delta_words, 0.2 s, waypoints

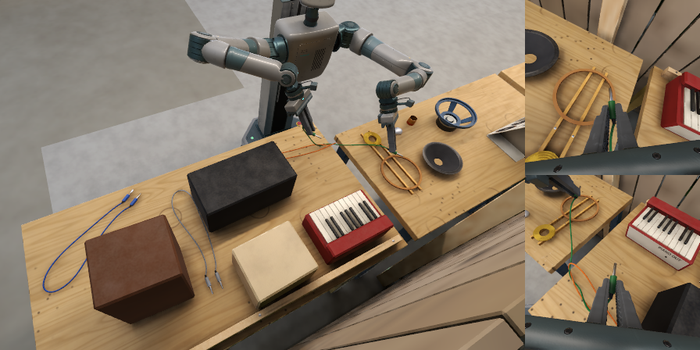R 272 946 835, 48 83 -29, -52 1 -85, 13. L 648 1008 809, 31 78 -55, -52 -34 -78, 12. Base. Camera 1168, 6 84 54, 100 -8 0

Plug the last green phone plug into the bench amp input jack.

R left 1 up 1 away 1 tipaway 0 close 13 L left 1 up 1 away 1 tipaway 0 close 12 B498508453
